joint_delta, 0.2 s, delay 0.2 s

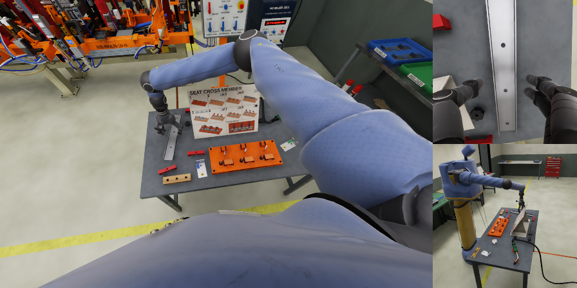R joints 83 0 -110 78 -69 -3 95, 733 189 57, 0 1 -100, 27 96 0, 84, tips 0 -54 177, 15 52 178, -15 52 178. Torso joints 863. Base. Head -8 58. Camera 127 -11 844, 52 -7 -85, -14 -99 0

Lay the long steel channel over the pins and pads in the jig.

R477493490475515488484501t500500500i500500500m500500500 B500500500
